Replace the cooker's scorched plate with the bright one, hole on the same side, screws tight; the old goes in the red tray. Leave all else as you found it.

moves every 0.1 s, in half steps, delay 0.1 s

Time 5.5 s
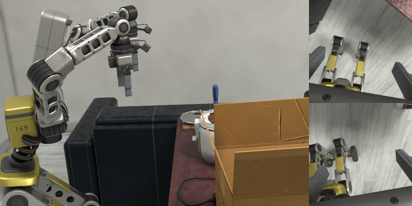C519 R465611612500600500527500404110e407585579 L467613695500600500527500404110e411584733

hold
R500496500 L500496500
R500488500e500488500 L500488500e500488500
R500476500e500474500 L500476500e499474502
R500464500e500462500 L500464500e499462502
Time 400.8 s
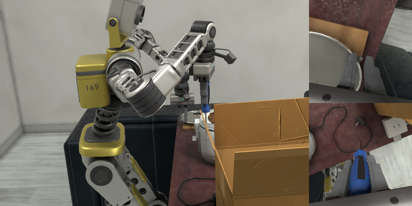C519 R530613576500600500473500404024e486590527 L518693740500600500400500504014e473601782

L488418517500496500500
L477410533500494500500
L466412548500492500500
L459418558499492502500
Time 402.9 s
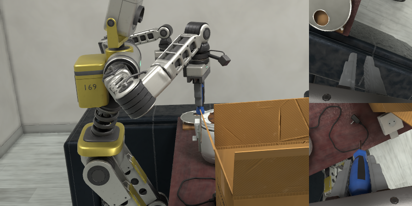C519 R523613570500600500466500406024e474590524 L506646763500600501400500496014e440607779

B495500446
B494500439
R498498499 L500500500 B494501434
B493501429
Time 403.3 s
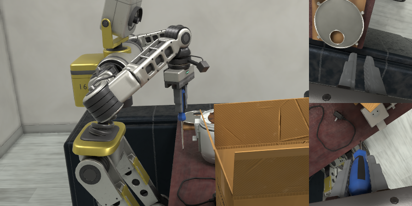C519 R508613560500600500453500412024e455590522 L519646753500600501401500510014e454607779

B493501425
R499500497 L501500498 B493500421
B493500419
B492500418
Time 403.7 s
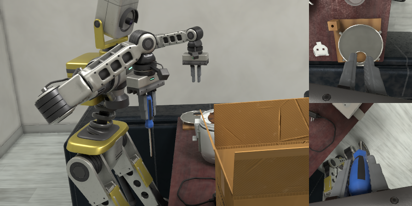C519 R482613550500600500435500424024e423590525 L537646736500600501405500532014e479607775

B492501418
B492501418
B493501420
B493500423
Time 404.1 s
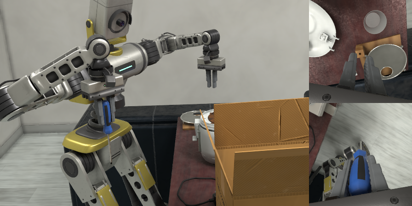C519 R453613545500600500418500443024e388590536 L552646712500600501416500555014e505607764

B493500427
B493500432
L499500502 B494501437
B495501444
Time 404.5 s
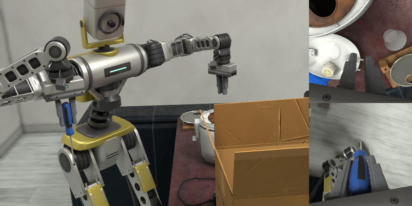C519 R423613548500600500406500465024e356590557 L559646685500600501432500573014e529607746

R502500501 B496500451
B496500458
B497500466
L501500503 B498500475
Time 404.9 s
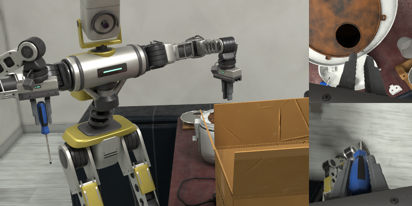C519 R406613553500600500402500478024e342590570 L561646669500600501443500582014e539607735

B499500484
R503500499 L499500502 B499500492
L499500502
hold
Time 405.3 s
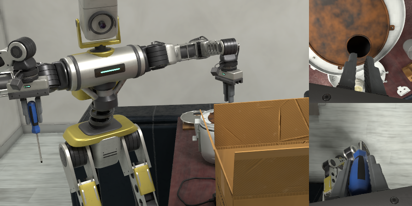C519 R402613555500600500402500483024e340590573 L561646665500600500447500585014e541607732

hold
hold
hold
L501522498
L502546494
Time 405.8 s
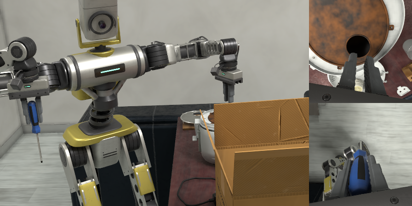C519 R402613555500600500402500482024e340590573 L561646665500600500447500585014e540607732

L502552494
L502542494
L499532496
L498522499
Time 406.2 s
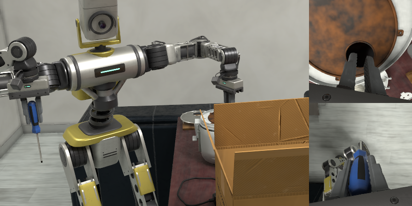C519 R402613555500600500402500482024e340590573 L562656664500600501447500585014e540606732

L500512500
hold
hold
hold
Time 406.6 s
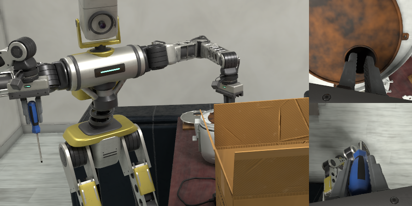C519 R402613555500600500402500482024e340590573 L561659664500600500447500585014e540605733

L500498500499500502519
hold
L500500500
hold
hold
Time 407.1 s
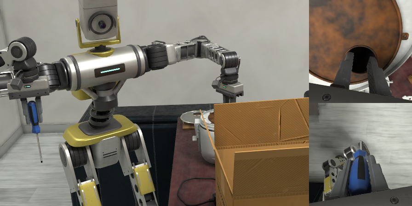C519 R402613555500600500402500482024e340590573 L561659664500600500447500585024e540605733

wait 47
L500490500
L500478500e500508500
L500466500e500512500
L500458500
